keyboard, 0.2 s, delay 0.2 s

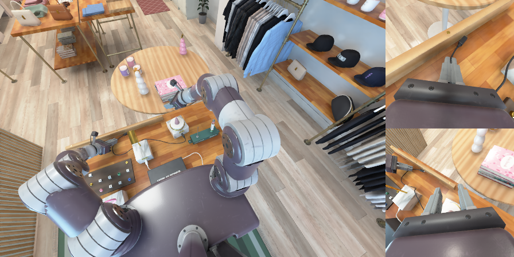R -135 640 545, -68 67 29, 39 0 92, 40. L -497 846 408, 28 68 68, 92 0 -38, 3. Base. Camera 1665, 0 86 51, 100 0 0

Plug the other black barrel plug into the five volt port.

R> s1 L> a8 r1 s16 q7 x3
